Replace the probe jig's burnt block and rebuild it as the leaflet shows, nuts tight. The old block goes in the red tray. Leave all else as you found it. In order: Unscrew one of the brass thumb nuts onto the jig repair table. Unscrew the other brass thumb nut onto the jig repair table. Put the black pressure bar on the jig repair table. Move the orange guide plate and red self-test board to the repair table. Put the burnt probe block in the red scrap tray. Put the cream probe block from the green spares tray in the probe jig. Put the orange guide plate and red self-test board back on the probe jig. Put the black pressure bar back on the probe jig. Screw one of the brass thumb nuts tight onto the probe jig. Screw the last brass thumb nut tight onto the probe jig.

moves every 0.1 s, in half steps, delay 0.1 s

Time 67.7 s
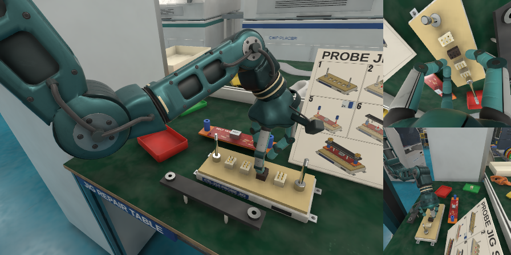C532 R537581345500600500400500503031t500491653i544525652m489506654e463533313

R500502500
R500514500
R500528500
R500536498
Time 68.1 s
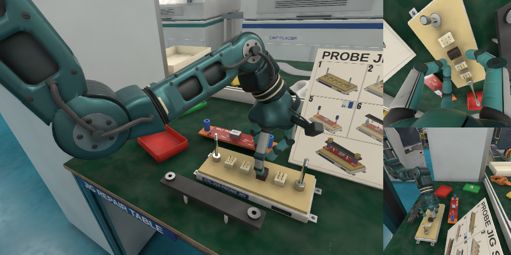C532 R537583345500600500400500503029t500491653i544525652m492505653e463533313

R500536498
R499526498
R497516497
hold
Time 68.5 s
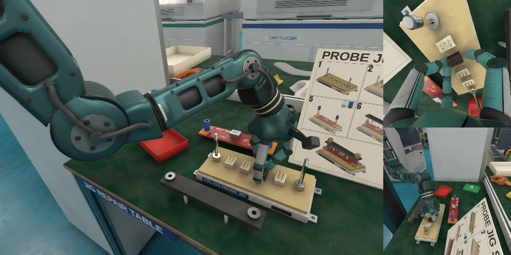C532 R537589345500600500400500503029t500491653i544525652m492505653e463534312

R499502498
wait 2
Rt500501500i494496500m502499499
Ri496498501
Rt500502500i496498502m503498499
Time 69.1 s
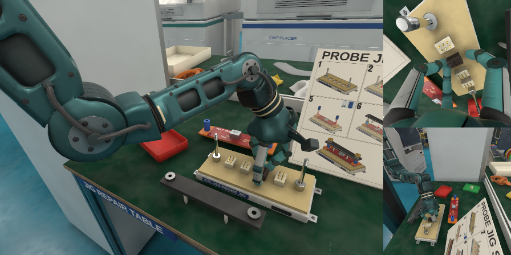C532 R537590345500600500400500503028t500491653i542525652m492505653e462534312

Rt500502499i496498501m501499499
Ri495497501m501500500
Rt500501499i494497500
Rt500500499i494497500
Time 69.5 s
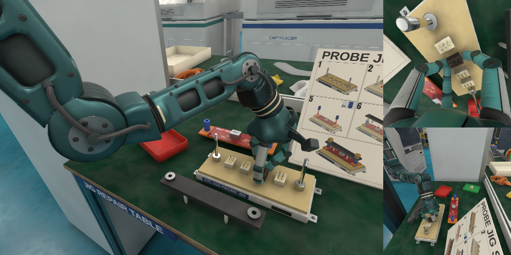C532 R537590345500600500400500503023t500492653i537521654m492504653e462534312

Rt500499500i494496500
Ri494496499
Rt500501501m501499499
Rm502499498
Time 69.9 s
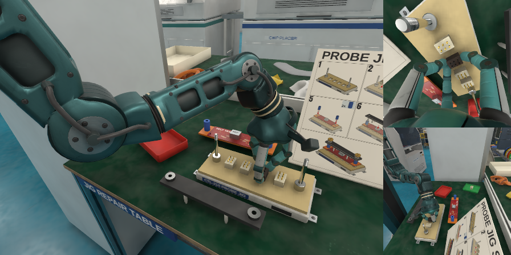C532 R537590345500600500400500503022t500491652i534520654m492505653e462534312

Rt500502500i495497499m503498498
R500498502
R500490502t500502499m504498498
R500480500
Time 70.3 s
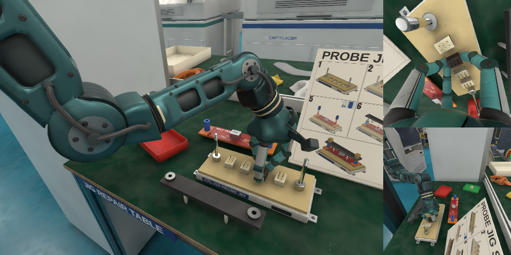C532 R537590345500600500400500503021t500491653i534519654m492504653e462534312

R500468500
R498454500
R495430503
R487412509500498500500
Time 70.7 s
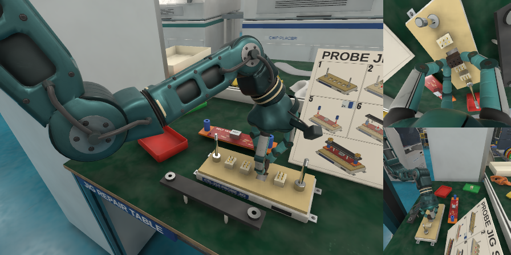C532 R536581345500600500400500503021t500492653i534520654m493504652e462534312

R464414528500492500500
R439432544500486502500
R419462558498482501500
R409486565498480501500
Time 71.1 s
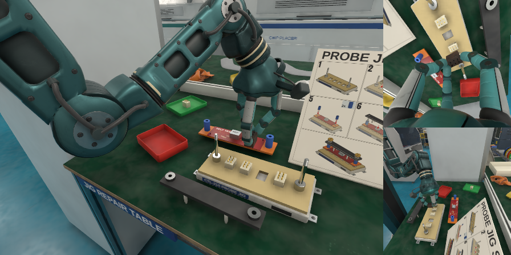C532 R527565351501600501400501496021t500492653i534520654m493504652e461534314

R406498569500480502500
R406500567501480502500
R407500565501478502500
R408500567500478502500
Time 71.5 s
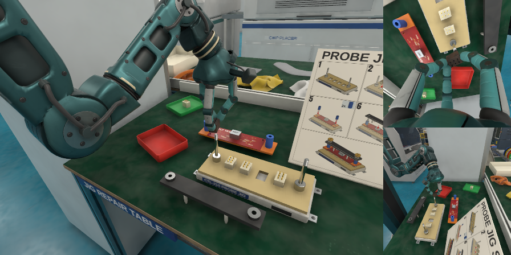C532 R507564365501600500402501481021t500492653i534520654m493504652e454535315

R408502567500480502500
R406502569502480500500
R406502567502480500500
R409504565500480502500
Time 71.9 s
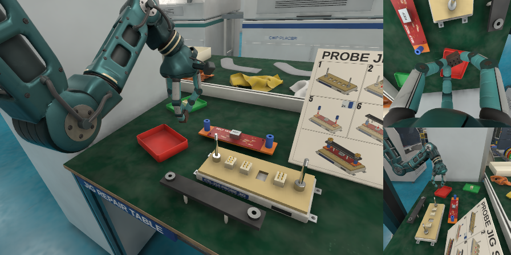C532 R487564380501600500406501466021t500492653i534520654m493504652e449535317

R416524561500480502500
R426550555501484502500
R452580535501490502500
R477600519502494500500
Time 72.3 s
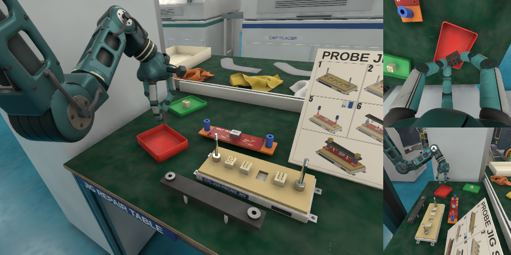C532 R470572392500600500411500454021t500492653i534520654m493504652e445534322

R493600504
R500586500
R502560499
R500536498
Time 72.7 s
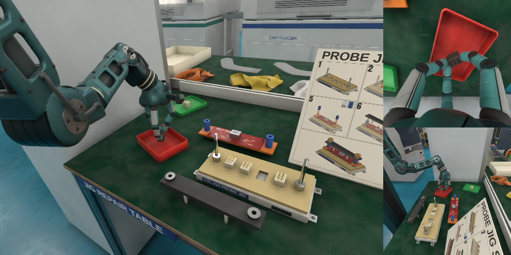C532 R468591393500600500412500453021t500492653i534520654m493504652e443535319

R500516498
hold
hold
hold
Rt500500499i508504501m500500501
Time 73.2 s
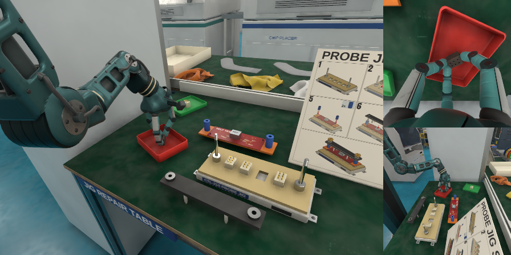C532 R468594393500600500412500453020t500492653i534520654m493504652e443535319

Rt500500498i508505501
Ri509505501
Rt500500499i505503499
Rt500500501i503502498m500500499
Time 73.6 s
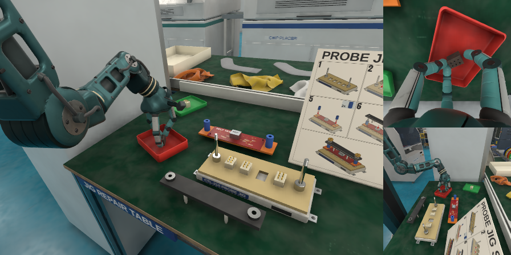C532 R468594393500600500412500453027t500491652i542524655m492504653e443535319

Ri502501498
Ri501500498
Rt500501500i500500499
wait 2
R500484500
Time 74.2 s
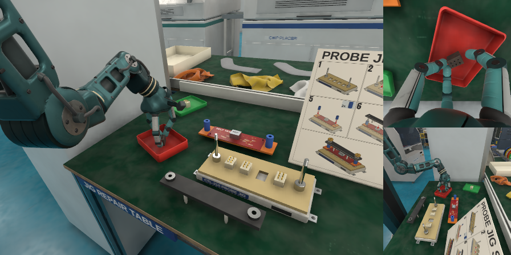C532 R468594393500600500412500453029t500491653i544525653m492505653e443535319

R501466502
R502442509500498500500
R504422516500496500500
R508412533500492502500
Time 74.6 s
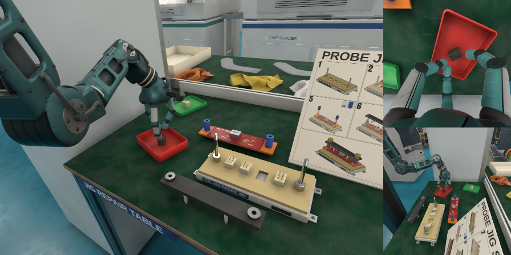C532 R468585394501600501412501452029t500491653i544525653m492505653e444535320

R513414553498488501500
R519424571498484500500
R521434580500482500500
R522440584500480500500
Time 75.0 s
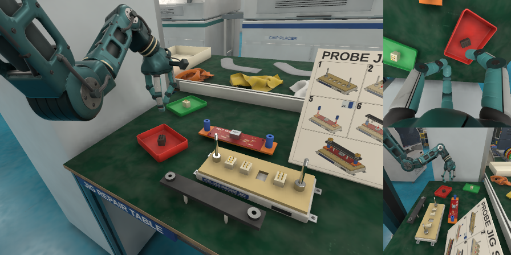C532 R471568406500600500417500444029t500491653i544525653m492505653e446531332

R523442587500478500500
R523442587500478500500
R523442587502480500500
R523442587502480500500
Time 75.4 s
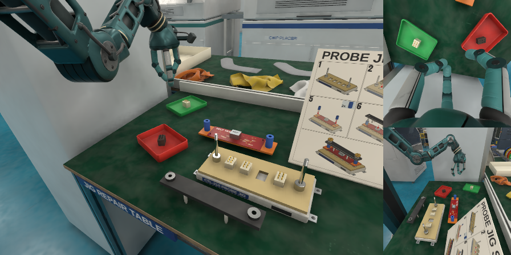C532 R475557422500600499426500433029t500491653i544525653m492505653e450521349

R523442587502480500500
R522444582502480499500
R518450575502482499500
R513462555502486500500
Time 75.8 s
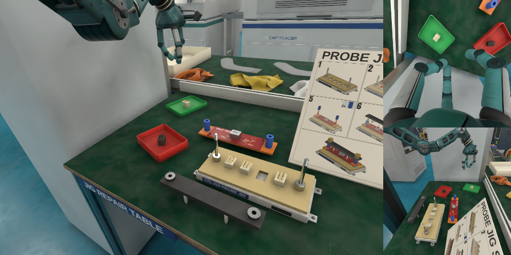C532 R480544442500600500438500422029t500491653i544525653m492505653e455505365

R509474537502490500500
R506488518
hold
R500500500
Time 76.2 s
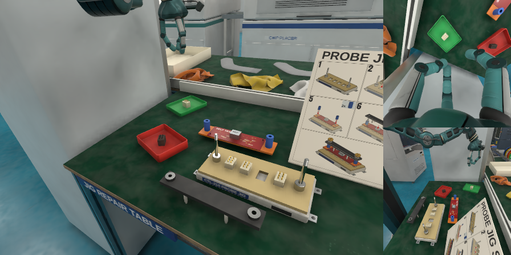C532 R482539449500600500443500418029t500491653i544525653m492505653e458495372

hold
hold
R500506500e500506500
R500516500e500516500
R500530500e500530500
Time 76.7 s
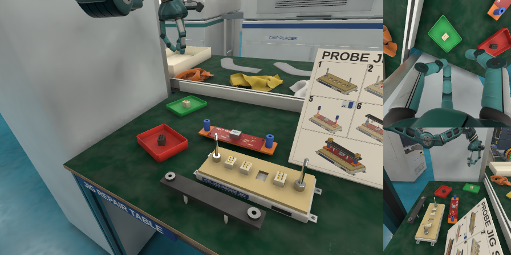C532 R482540449500600500443500418029t500491653i544525653m492505653e457495372

R500540500e500540500
R500548500e500544500
R500550500e498544500
R500550500e498542500
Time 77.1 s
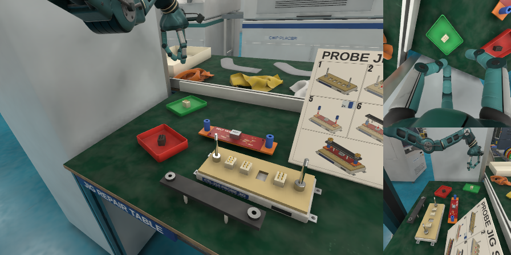C532 R482549449500600500443500418029t500491653i544525653m492505653e457503372

R500542500e500540500
R500538500e500540500
R500536500e500540500
R500540500e500540500
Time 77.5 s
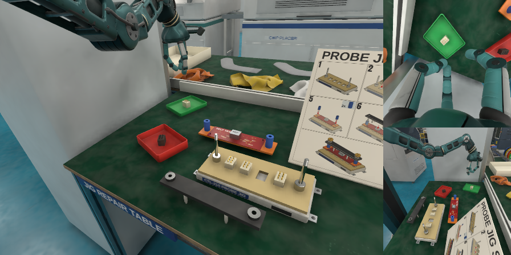C532 R482558449500600500443500418029t500491653i544525653m492505653e457512371

R500540500e500540500
R500540500e500540500
R500538500e500540500
R500538500e500540500
